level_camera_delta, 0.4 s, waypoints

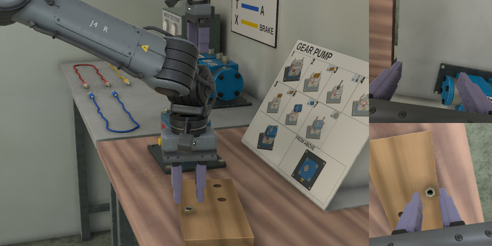R 7 439 937, 0 100 0, -99 0 -12, 31. L 38 285 1625, 0 100 0, -29 0 96, 94. Base. Camera 500, 0 31 95, 100 0 0

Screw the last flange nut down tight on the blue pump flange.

R501523500500500500496 L500500500 B500500500
